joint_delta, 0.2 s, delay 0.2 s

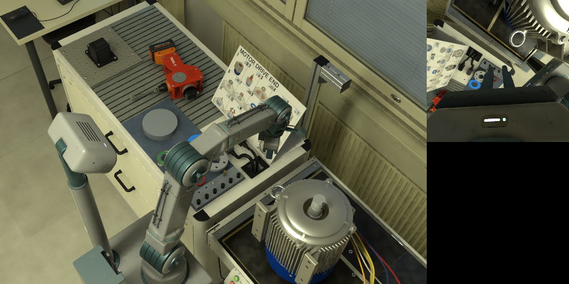R joints -11 13 -9 91 2 76 52, 528 25 362, 0 -1 -100, -77 -63 0, 19. Torso joints 597. Base. Camera -273 -620 1798, 38 45 -81, 78 -63 2

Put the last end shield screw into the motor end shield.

R473491543597493413390500 B500500500
